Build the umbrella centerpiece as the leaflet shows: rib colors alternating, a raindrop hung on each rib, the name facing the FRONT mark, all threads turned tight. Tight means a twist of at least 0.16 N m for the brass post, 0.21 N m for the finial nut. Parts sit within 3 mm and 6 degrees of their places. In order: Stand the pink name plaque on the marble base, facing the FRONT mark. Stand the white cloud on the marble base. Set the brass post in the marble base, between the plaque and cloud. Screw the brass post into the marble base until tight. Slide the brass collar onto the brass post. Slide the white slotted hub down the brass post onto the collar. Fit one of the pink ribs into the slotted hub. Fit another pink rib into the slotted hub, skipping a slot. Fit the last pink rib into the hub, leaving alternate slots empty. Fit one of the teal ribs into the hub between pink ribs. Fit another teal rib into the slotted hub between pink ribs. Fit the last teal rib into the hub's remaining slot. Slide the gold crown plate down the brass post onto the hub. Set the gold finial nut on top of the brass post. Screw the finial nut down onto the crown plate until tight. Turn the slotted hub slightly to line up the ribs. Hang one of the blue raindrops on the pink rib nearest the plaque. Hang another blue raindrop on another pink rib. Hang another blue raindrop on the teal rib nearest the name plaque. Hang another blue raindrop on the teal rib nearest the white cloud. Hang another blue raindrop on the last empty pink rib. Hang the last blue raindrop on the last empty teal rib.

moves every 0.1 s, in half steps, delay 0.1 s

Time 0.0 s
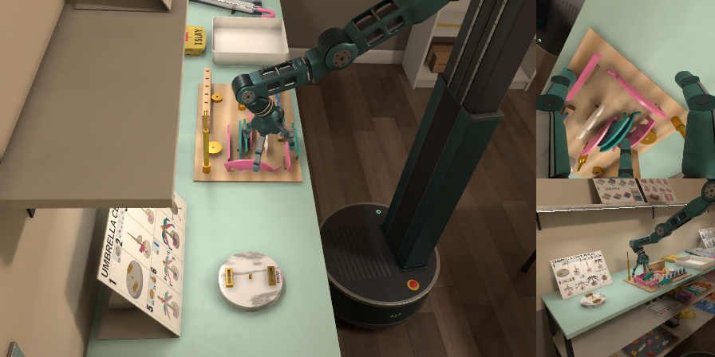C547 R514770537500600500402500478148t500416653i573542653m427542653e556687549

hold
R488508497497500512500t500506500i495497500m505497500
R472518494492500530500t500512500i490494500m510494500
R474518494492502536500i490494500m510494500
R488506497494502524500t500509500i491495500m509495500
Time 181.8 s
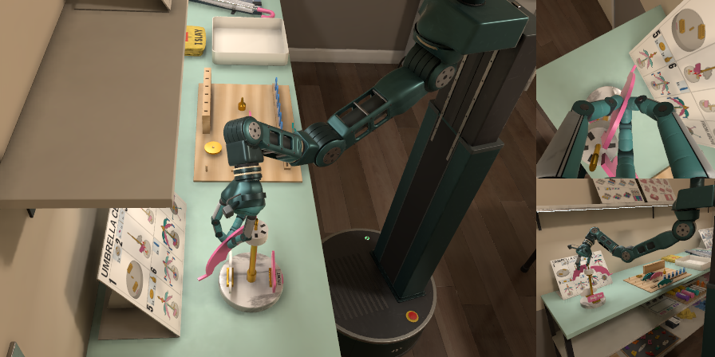C547 R491736426473592471442508581002t500487653i507504651m494503651e546716487

Rt499522487i493485492m509485491
R504492503t499522487i493485492m509485491
R504478503t499522486i493485492m509485491
R504468503t499523486i493485492m509485491
R501462504t499523487i493485493m510485491
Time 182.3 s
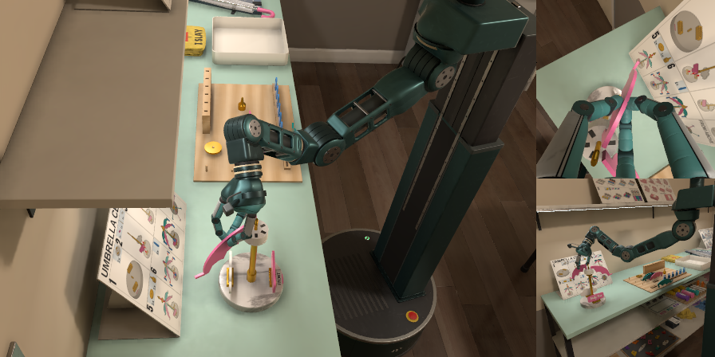C547 R491733426473592471442508581001t500487653i506504650m494503651e546716486

R502468502t499523487i494485493m510485491
R500484502t499523487i494485493m510485491
Rt499523487i494485493m510485491
Rt499523486i494485493m510485491
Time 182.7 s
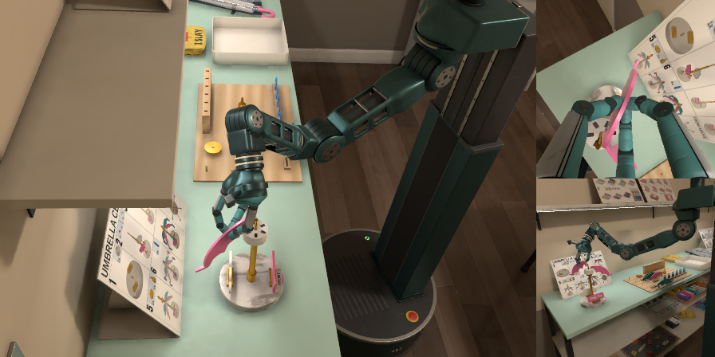C547 R492729426473592471442508581002t500487653i506504651m494503651e545713486

Rt499523486i494485493m510485491
R502500500497498506500t499523486i494485493m510485491
R502502500493498515500t499523486i494485493m510485491
R502506498488500520500t499523486i494485493m510485491
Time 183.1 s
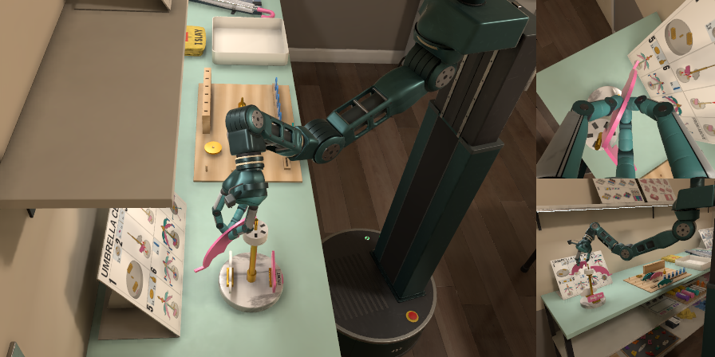C547 R492729426471591470441508580002t500487653i506504651m494503651e545713486

R504508499488500520500t499523486i494485493m510485491
R502508500491500517500t499523486i494485493m510485491
R500506500494500509500t499523486i494485493m510485491
R500508500t499523486i494485493m510485491
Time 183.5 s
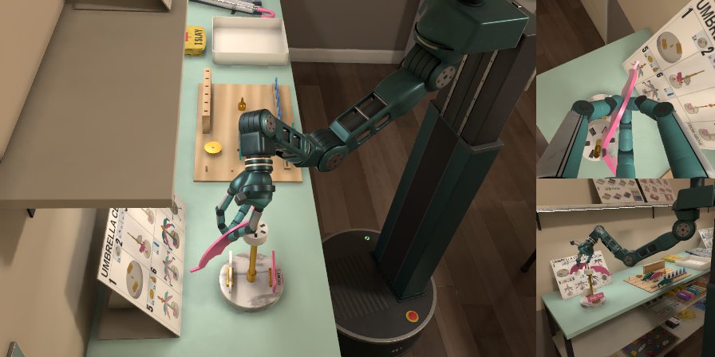C547 R492730426460584464440506580002t500487653i506504651m494503651e549723488

R500510500t499523486i494485493m510485491
R500516500t499523486i494485493m510485491
R500520498t499523486i494485493m510485491
R500522498t499523486i494485493m510485491
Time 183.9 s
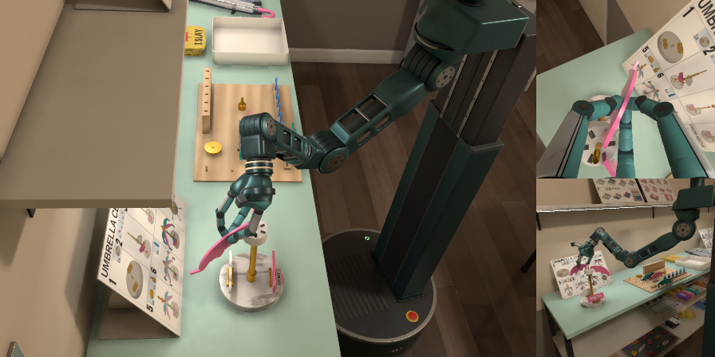C547 R492732426459584463440506580002t500487653i507504651m494503651e550725489

R500518500t499523486i494485493m510485491
R500512500t499523486i494485493m510485491
Rt499523486i494485493m510485491
Rt499523486i494485493m510485491
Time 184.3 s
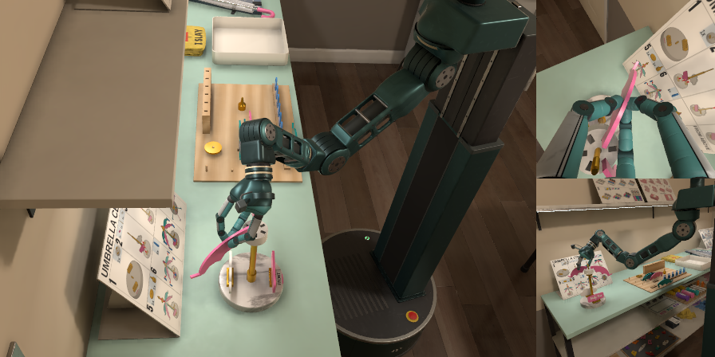C547 R492736426459584463440506580002t500487653i507504651m494503651e551727489

Rt499523486i494485493m510485491
Rt499523486i494485493m510485490
Rt499512494i496494497m506493496
Rt500499500i499500500m501500500
R500500500i501500500m499500500
Rt500499500i502501500m498501500
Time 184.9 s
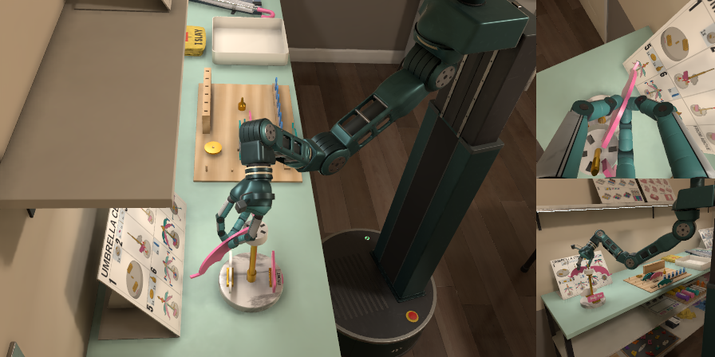C547 R492736426459584463440506580003t500486653i507504651m494504651e551727489

Rt500499499
Rt500498499i502501499m498501499
Rt500495499i507504500m491505500
Ri507504501
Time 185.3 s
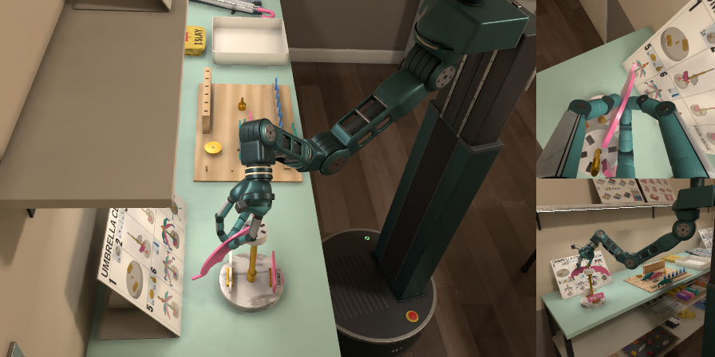C547 R492736426459584463440506580008t500483653i509505651m492505651e551727489

Rt500498500i506504502m493504501
Rt500501500m497502501
Ri502501501
hold
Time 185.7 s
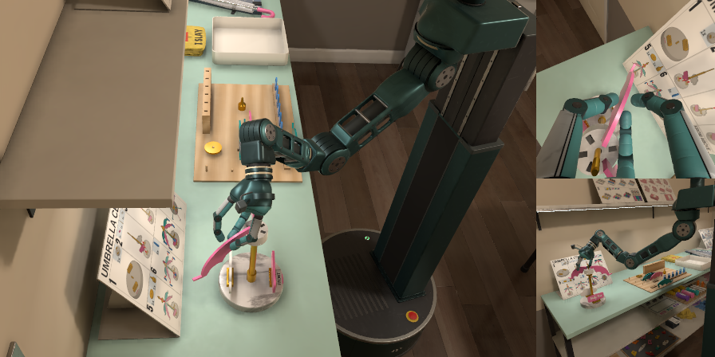C547 R492736426459584463440506580021t500480652i516509652m484509652e551727489

hold
R507486505
R514472515
R513460531500506500500
R505460552502514498500
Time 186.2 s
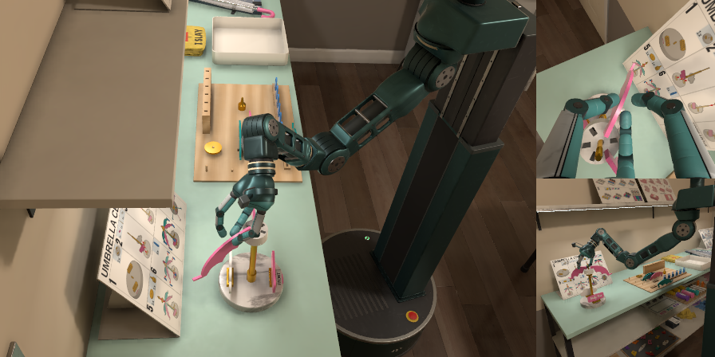C547 R493732428459584463440506580021t500481652i516509652m484510652e551727489

R482476576503524496500
R461498595501534494500
R450518609501542494500
R448522619501546494500
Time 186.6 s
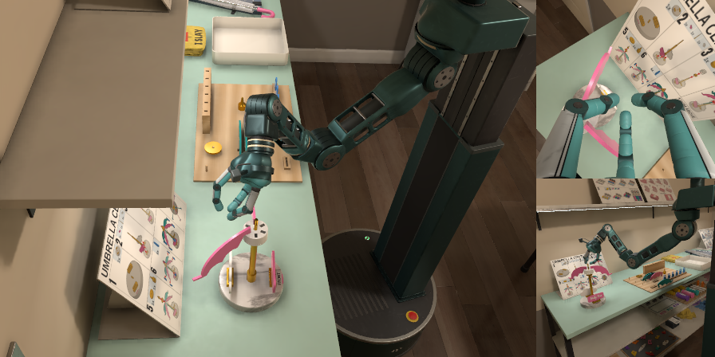C547 R489729444455585472457507590021t500481652i516509652m484510652e549728495

R454524624501546494500
R459524627501548494500
R465528628503548494500
R471528629503548494500
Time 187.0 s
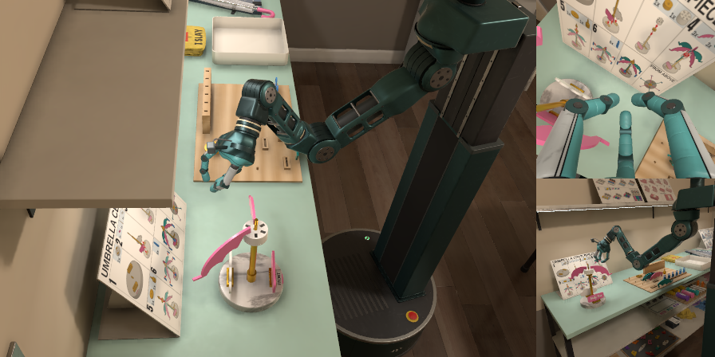C547 R480734470452587488489508599021t500481652i516509652m484510652e548733506

R477530630501548494500
R485532631499548494500
R491532630501548494500
R497534631501550494500
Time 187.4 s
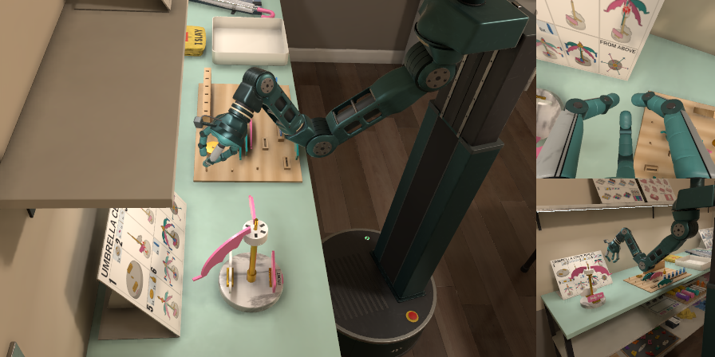C547 R475740497455589503523508597021t500481652i516509652m484510652e549738517

R503534631499550494500
R510536630499550494500
R518538629499550494500
R522538628499550494500
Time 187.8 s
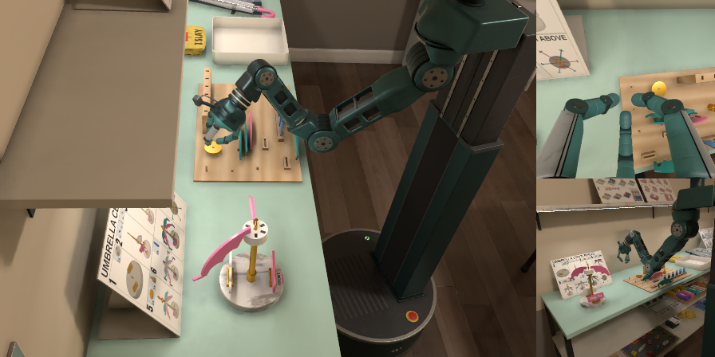C547 R477748524463591517555507583021t500481652i516509652m484510652e553743527

R530542627499550494500
R535542624499550494500
R542544621499550494500
R546544618497550493500
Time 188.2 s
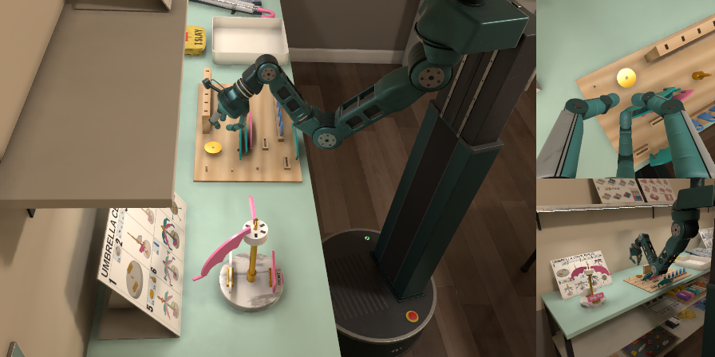C547 R483756551475593527581505559021t500481652i516509652m484510652e559747536

R555548615497552493500
R559548612497550495500
R561548602499548496500
R557542589499544496500
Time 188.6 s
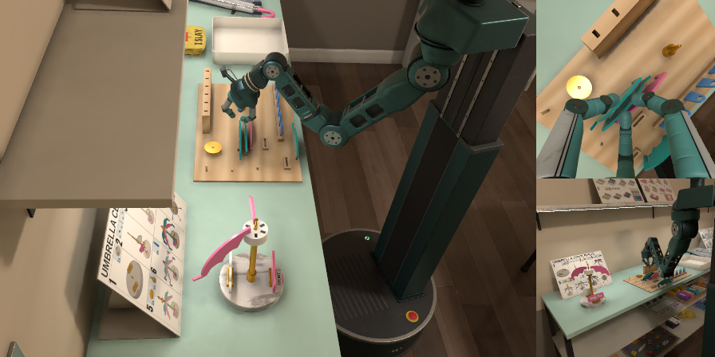C547 R495766574489595530596503527021t500481652i516509652m484510652e566751543

R544534563499532496500
R528522539498520498500
R513512517500510498500
hold
